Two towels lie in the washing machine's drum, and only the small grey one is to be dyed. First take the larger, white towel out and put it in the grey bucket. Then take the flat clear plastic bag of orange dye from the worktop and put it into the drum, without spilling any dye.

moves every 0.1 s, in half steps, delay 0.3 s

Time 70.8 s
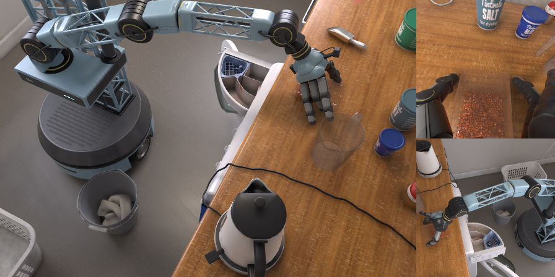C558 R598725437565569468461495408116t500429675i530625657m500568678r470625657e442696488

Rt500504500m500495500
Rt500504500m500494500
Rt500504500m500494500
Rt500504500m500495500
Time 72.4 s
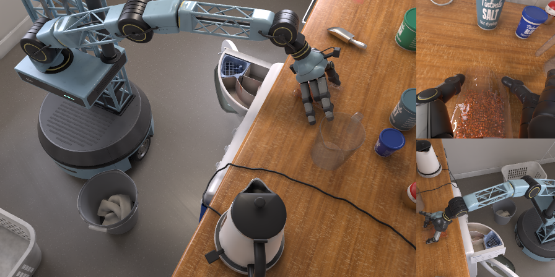C558 R598725437565569468461495408076t500445675i530625657m500544678r470625657e442696488

Rt500505500m500495500
Rt500505500m500495500
Rt500505500m500495500
Rt500505500m500495500
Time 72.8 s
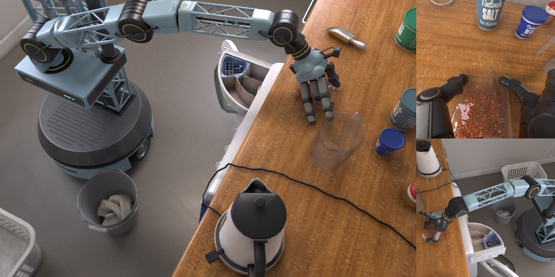C558 R598725437565569468461495408064t500451675i530625657m500539678r470625657e442696488

Rt500505500m500495500
Rt500505500m500495500
Rt500505500m500495500
Rt500504500m500495500
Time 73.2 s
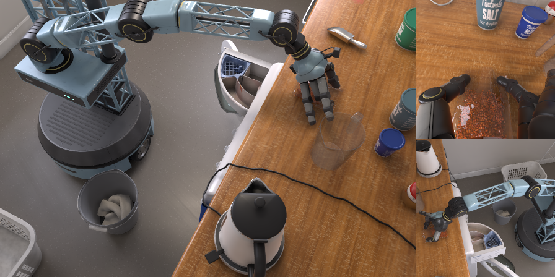C558 R598725437565569468461495408053t500456675i530625657m500533678r470625657e442696488

Rt500505500m500495500
Rm500495500
Rt500504500m500495500
Rt500504500m500495500
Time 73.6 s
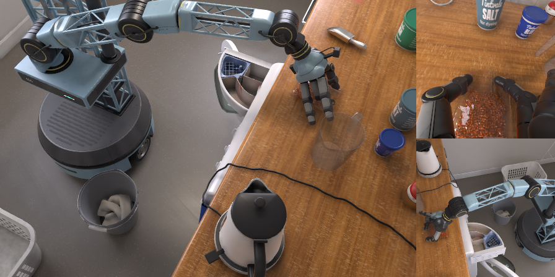C558 R598725437565569468461495408042t500461676i530625657m500527678r470625657e442696488

Rt500504500m500495500
Rt500504500m500495500
Rt500504500m500495500
Rt500504500m500495500
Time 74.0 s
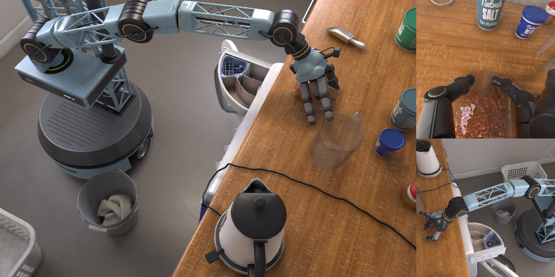C558 R598725437565569468461495408032t500466676i530625657m500521678r470625657e442696488

Rt500504500m500495500
Rt500504500m500495500
Rt500504500m500495500
Rt500504500m500495500
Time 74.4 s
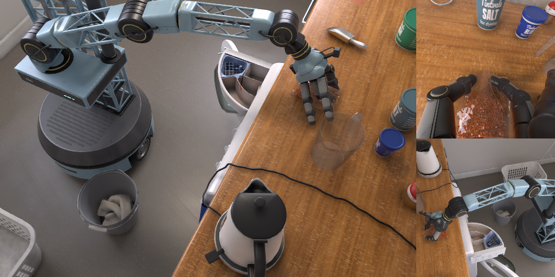C558 R598725437565569468461495408022t500470676i530625657m500515678r470625657e442696488

Rt500504500m500495500
Rt500504500m500495500
Rt500504500m500495500
Rt500504501m500495500
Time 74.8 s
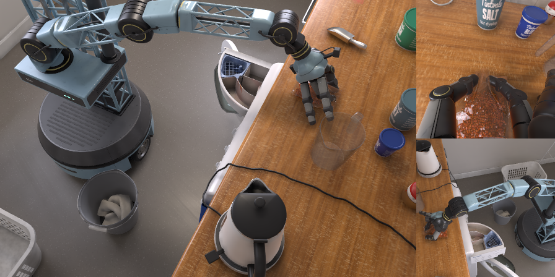C558 R598725437565569468461495408012t500474676i530625657m500509678r470625657e442696488

Rt500504500
Rt500505500
Rt500506500
Rt500506500
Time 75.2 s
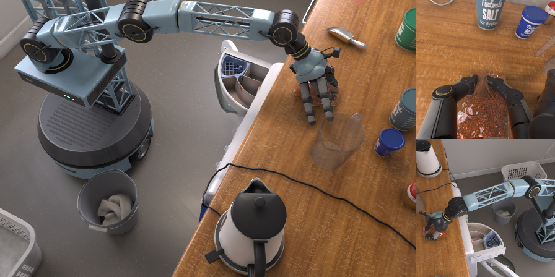C558 R598725437565569468461495408003t500478676i530625657m500505679r470625657e442696488

Rt500507497m500490495r500499501
Rt500518492i500494505m500473485r500494505
Rt500528485i500493506m500459472r500493506
Rt500531483i500492506m500455467r500492506
